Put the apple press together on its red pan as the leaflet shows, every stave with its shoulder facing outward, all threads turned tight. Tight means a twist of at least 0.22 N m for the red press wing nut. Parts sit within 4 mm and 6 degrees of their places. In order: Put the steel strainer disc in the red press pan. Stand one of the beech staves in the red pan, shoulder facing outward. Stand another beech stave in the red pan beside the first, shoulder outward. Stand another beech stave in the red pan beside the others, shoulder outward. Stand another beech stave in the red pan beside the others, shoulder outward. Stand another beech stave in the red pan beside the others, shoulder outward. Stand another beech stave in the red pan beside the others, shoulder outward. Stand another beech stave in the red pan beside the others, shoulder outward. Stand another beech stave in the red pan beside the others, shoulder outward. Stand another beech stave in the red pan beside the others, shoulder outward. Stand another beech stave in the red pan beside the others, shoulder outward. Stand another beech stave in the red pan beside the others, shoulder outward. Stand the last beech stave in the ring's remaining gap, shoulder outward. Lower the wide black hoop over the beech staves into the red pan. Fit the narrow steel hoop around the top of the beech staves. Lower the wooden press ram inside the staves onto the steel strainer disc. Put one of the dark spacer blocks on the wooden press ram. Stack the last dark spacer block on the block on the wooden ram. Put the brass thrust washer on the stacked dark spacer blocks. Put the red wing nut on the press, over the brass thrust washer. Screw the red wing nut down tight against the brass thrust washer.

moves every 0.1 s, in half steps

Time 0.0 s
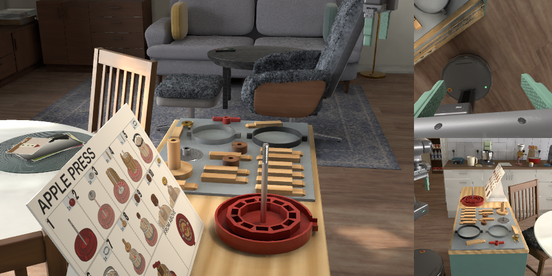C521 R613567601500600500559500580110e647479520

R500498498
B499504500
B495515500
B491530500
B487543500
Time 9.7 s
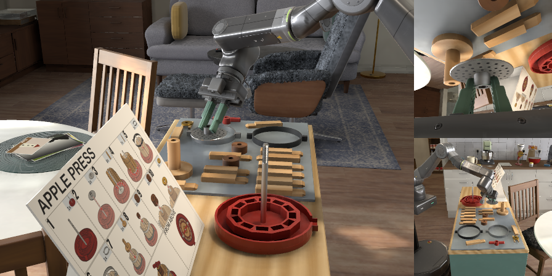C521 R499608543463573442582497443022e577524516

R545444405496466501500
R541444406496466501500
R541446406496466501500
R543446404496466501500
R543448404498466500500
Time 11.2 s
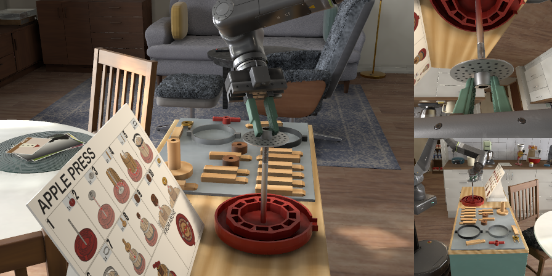C521 R526588478517571431597500524022e587496480

R502504500
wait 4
R502498502
hold
hold
hold
R504502501
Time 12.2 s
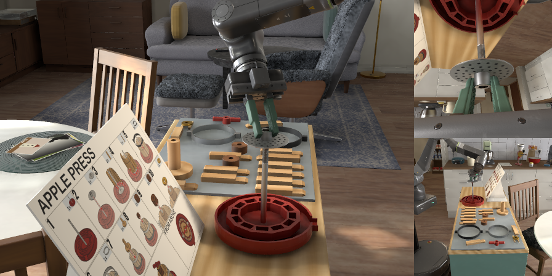C521 R526588479517571431597500524022e587497480

R504508501
R504512499
R502514500500498498500
R502518500
R502524500500500500500
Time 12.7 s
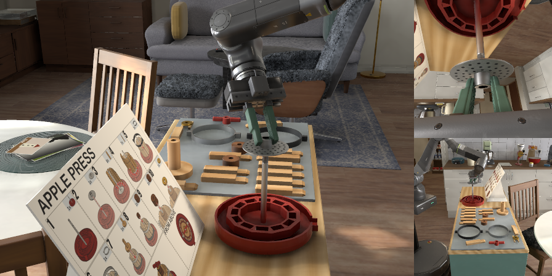C521 R526593479518571432597499525022e584498481

R504538499
R504550499
R502558500
R502558500
R502558500
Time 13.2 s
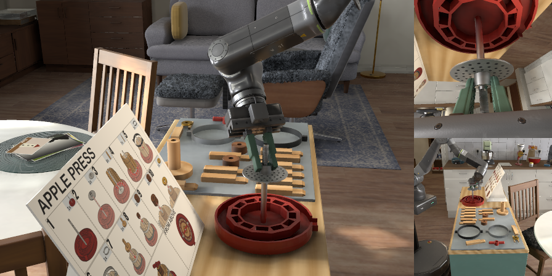C521 R527607478518571431597499524022e578503483

R502556502
R502556502
R502556500
R502556500
R502556500
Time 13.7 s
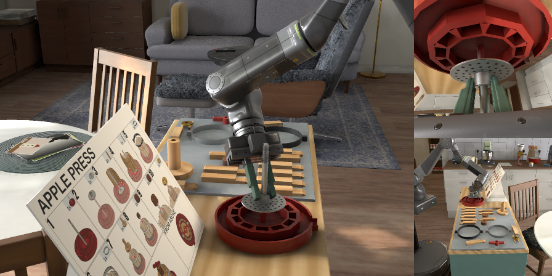C521 R526623479518571431597499524022e571511486

R504556499
R502550500
R502534500
R502518502
hold
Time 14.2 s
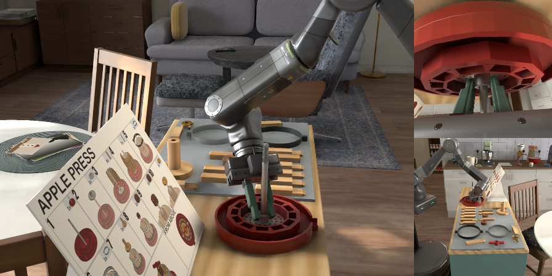C521 R527634479518571431597499524022e565518488

hold
R502498500
hold
R502500500500500500514
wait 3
R502496502
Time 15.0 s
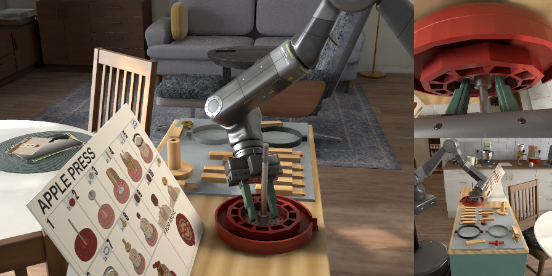C521 R527634479518571432597499524036e565518488

R499488508
R497478519500500502500
R493464534501498508500
R491456544505496517500
R491460544509492531500
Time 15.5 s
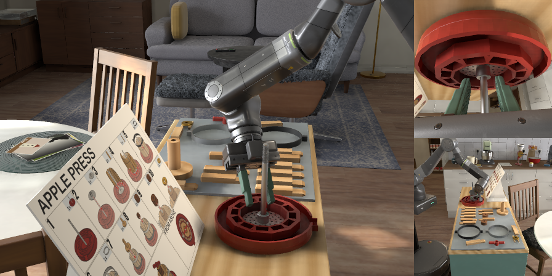C521 R525627485514573433596505526036e569514490

R494470537514488544500
R493478534517486550500
R495484533519484550500
R496490535520484547500
R498492537522486547500
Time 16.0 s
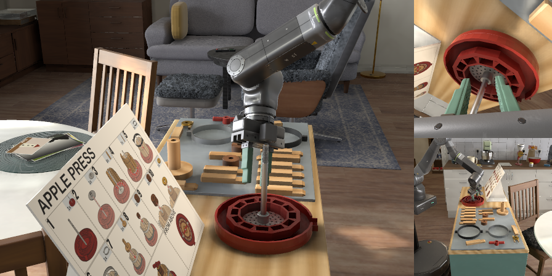C521 R523622495488583445582540542036e581504490

R498496537524486547500
R499500541526486546500
R499502541528488546500
R499502543530488544500
R499504543533488541500
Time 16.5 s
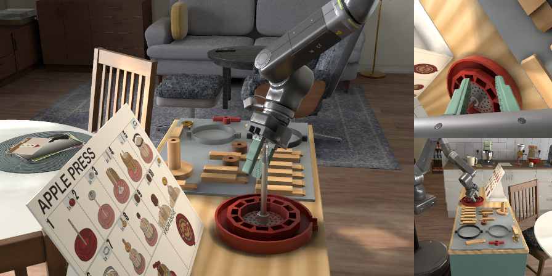C521 R522622506458582462554556563036e589498491

R497504543535490539500
R499502541537492536500
R500500538538492532500
R500498536539492526500
R502498534540492522500
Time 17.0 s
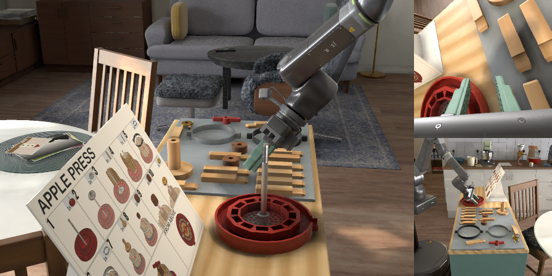C521 R521623517435575485531544584036e594497495

R502496534539492518500
R501494532539492516500
R501494530538490512500
R501498530538492508500
R499502531536492506500
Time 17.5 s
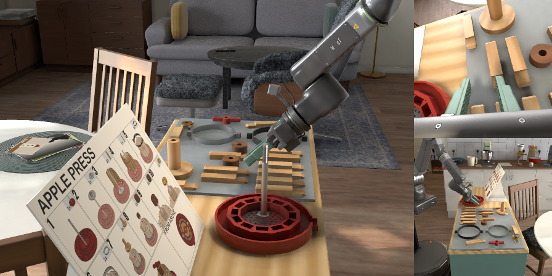C521 R521622526426567506520514597036e596497498

R497508529531492505500
R495516517519494503500
R493522507509498503500
R496514501
hold
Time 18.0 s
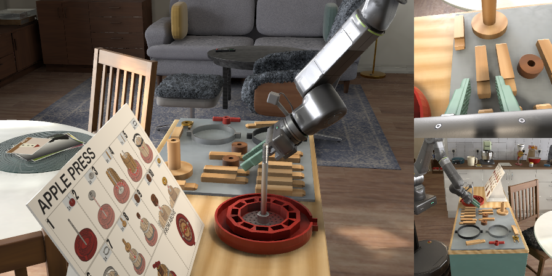C521 R519626531424564513517500599036e594501504

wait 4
R502500498
hold
hold
hold
R498508498500500500497
R494520499500498500500
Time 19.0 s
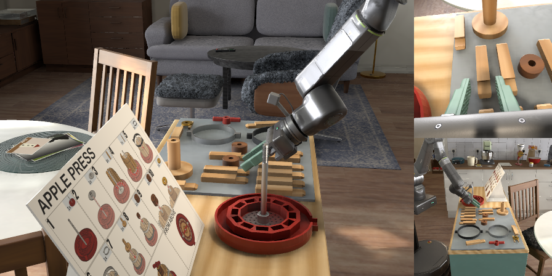C521 R519627531424564513517500599036e593501504

R492530501
R492534501500498500500
R494530499
R494524499
R498512500
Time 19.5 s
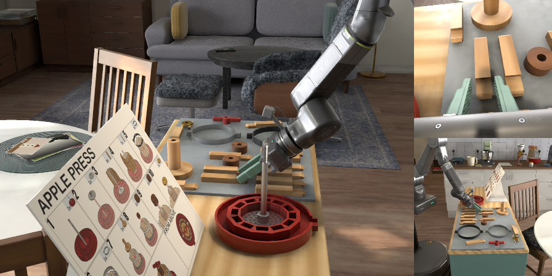C521 R517635531424564512515500599033e588508509

hold
hold
hold
R500500498500500500467
hold
R502498500
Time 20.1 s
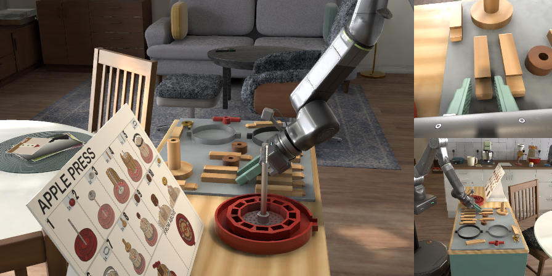C521 R517636531424564512515500599027e587508509

hold
hold
hold
R502496498
R502484498
R501472496500498500500
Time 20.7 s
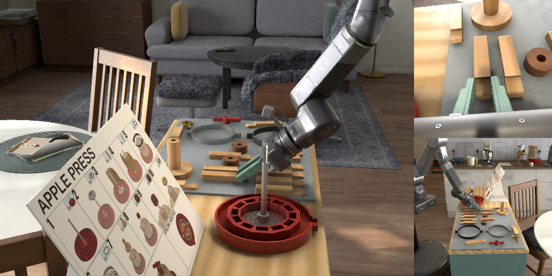C521 R517634531424564512515500599023e588507509

R500462486498492498500
R498456476497486496500
R498460466497480492500
R495468456494474491500
R494474452494472487500
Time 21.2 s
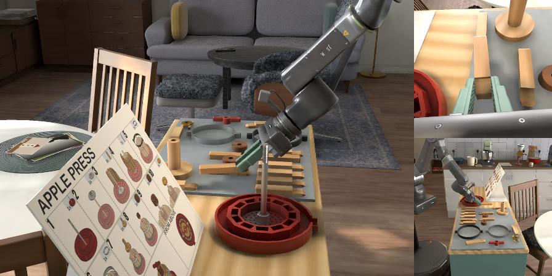C521 R516624523427569496497504600023e592500499

R494478450493470483500
R493478446490470479500
R493476444490472475500
R494474442493472469500
R494472442496474464500
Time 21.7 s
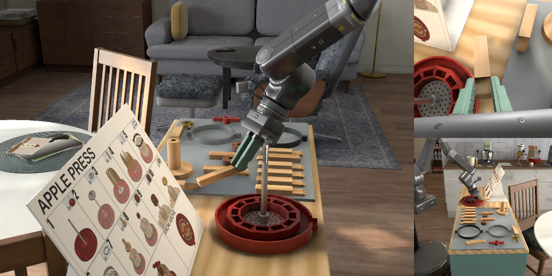C521 R513618508450582473473515595023e590497489

R494470440499476458500
R494466440504478453500
R492468442512482451500
R491470445516484451500
R489474449520486452500
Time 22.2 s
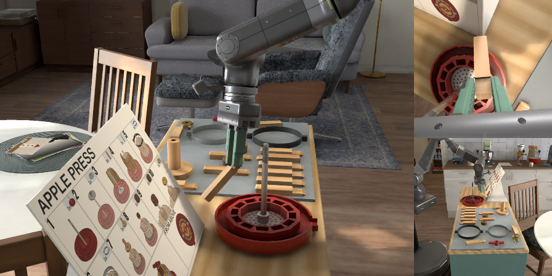C521 R511609493496597476465521591023e584498476

R490476453525488453500
R490478453529490455500
R490478455531492456500
R491480457531492458500
R493482459531492458500
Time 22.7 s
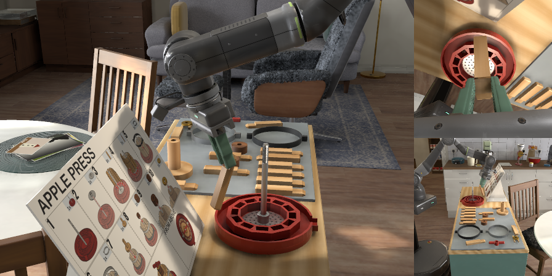C521 R507604480537593504464510593023e570508462

R495482460533496458500
R502484463532498460500
R512498478524498472500
R523514492511500484500
R527520504503500491500
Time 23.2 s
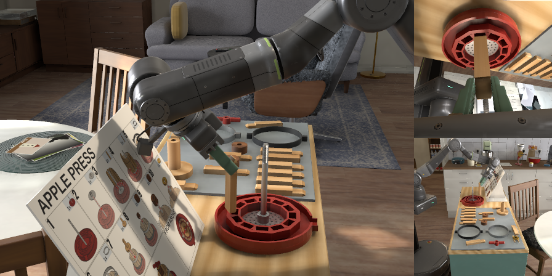C521 R509603474559577524464500593023e559520452

R524520508
R515514506
hold
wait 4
R504498501
hold
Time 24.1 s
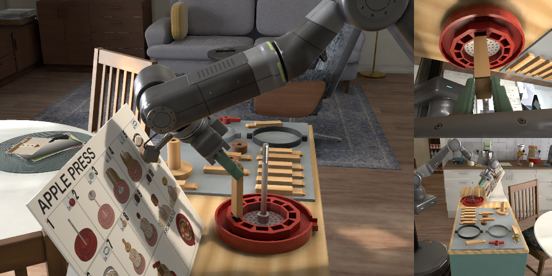C521 R512606475560577523463500593023e559520452

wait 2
R504500501
R504504501500500502500
R504508501
R502510500
R502510500
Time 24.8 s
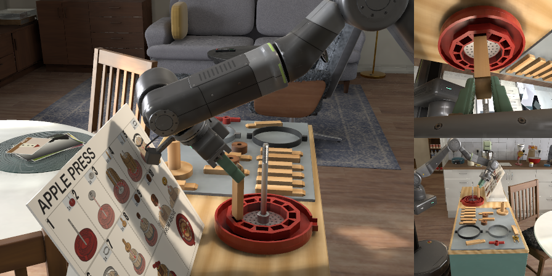C521 R512608475559577523463500593023e559520452

R502510500
R504510501
R502510502
R502510500
R502510500
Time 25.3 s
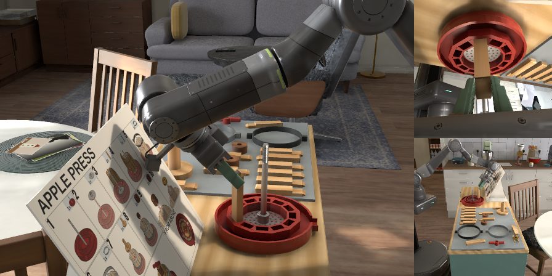C521 R512611475559577523463500593023e558522452

R504510499
R504508501
R502504502
hold
hold
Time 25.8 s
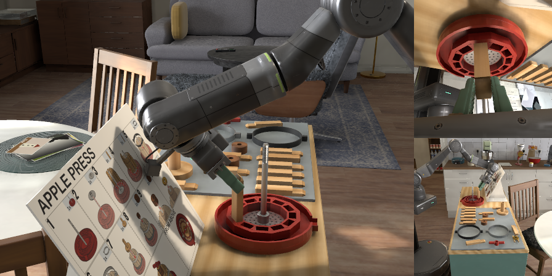C521 R512613475559577523463500593023e557523452

R504498499502500500510
hold
hold
hold
R502498500
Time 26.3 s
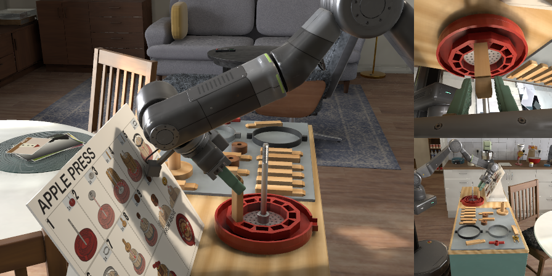C521 R512613475559577524463499593033e557523452

R496490499
R487480496498502502500
R475482498496504511500
R468490505493506521500
R465502518490510534500
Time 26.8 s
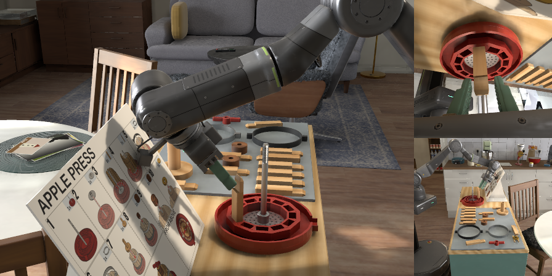C521 R507610475554582520466499594033e558522453

R465512530485514545500
R467516542482516548500
R470516552482516548500
R474518563484514549500
R480518572486514551500
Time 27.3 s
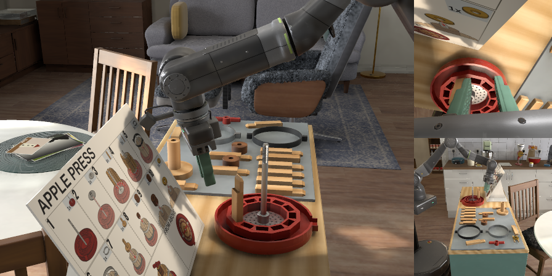C521 R497615487516599502479502598033e566512465

R485518578488514551500
R487518579490514550500
R484516576493516552500
R482514572496518551500
R481510568500520549500
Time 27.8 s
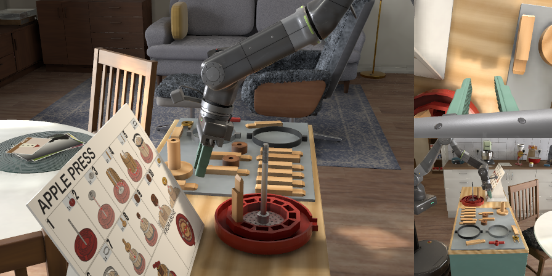C521 R492620508469595495493503600033e575505478

R483510568502522546500
R487512565505524542500
R492516560506524535500
R496520537506516521500
R498522514
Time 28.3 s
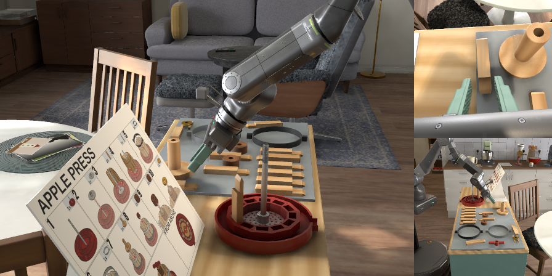C521 R489624523440579507512500599033e575507485

R498514500500500502500
hold
hold
hold
hold
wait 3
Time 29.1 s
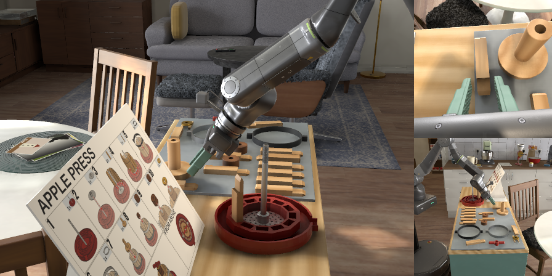C521 R488626523439579507512500599033e574508486

R500510498
R496522499
R494530501
R494534501
R496532501
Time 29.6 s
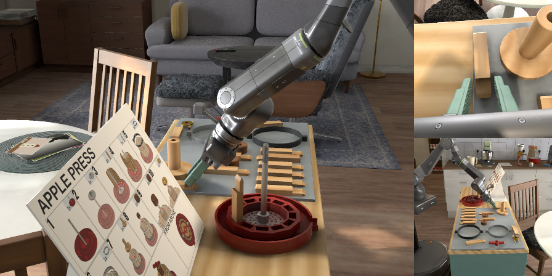C521 R486634523439579507512500599033e570512487

R496524501
R500512500
hold
hold
R502498500
R502498500500502502467
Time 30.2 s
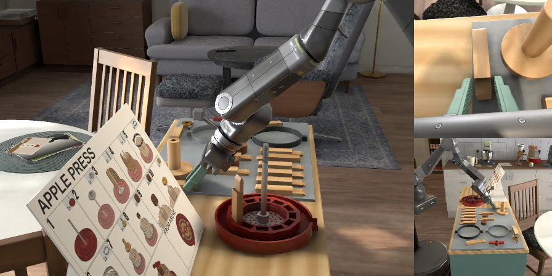C521 R486636524439579507512500599033e568515488

hold
R502498500500500500500
hold
R502496500
R502484500
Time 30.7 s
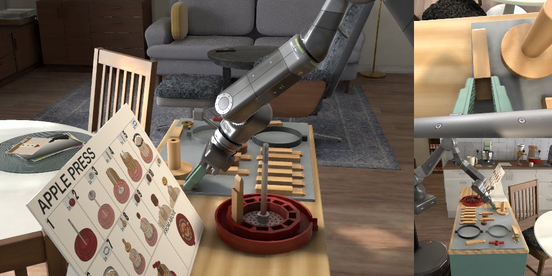C521 R486636524439579508512500599023e569514488

R504468497500498498500
R508446485501488492500
R517434469503478483500
R529436457505472471500
R540446451508468462500
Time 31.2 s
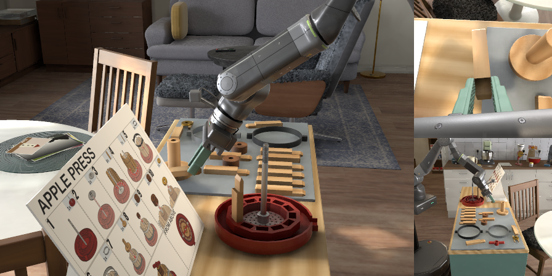C521 R489623518449586501498497600023e575506482

R549454451511468456500
R553456451512470453500
R552452449516474453500
R550448445518476452500
R540444434520476452500
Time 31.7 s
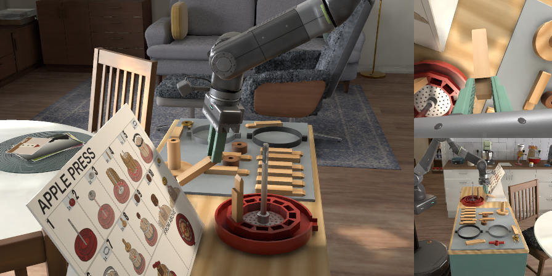C521 R502610504488599505469492595023e580500472

R530444424523476454500
R520450412523474456500
R512460403523472458500
R508474403523470458500
R509488409525470457500
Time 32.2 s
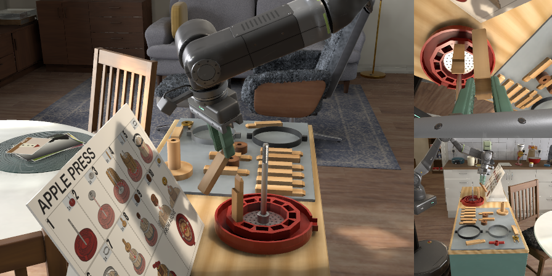C521 R507598481524593528443490582023e575503454

R512500425526472459500
R518506438528474459500
R525510455529478457500
R529514469530482459500
R529522489523488470500
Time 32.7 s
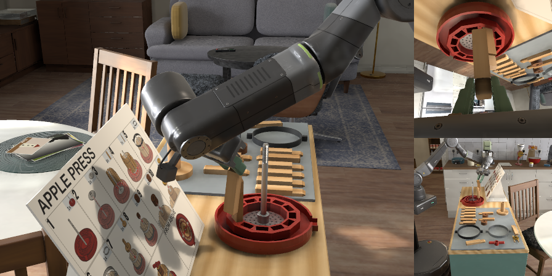C521 R511600466546568557424497565023e565516438

R530528507515494481500
R525528518507498491500
R519524517
R510512511
hold
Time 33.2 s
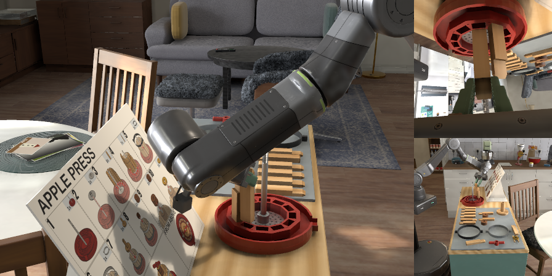C521 R516606468550559563422500562023e562520437

R502498500
hold
hold
R502502500
R502508498
R502510498
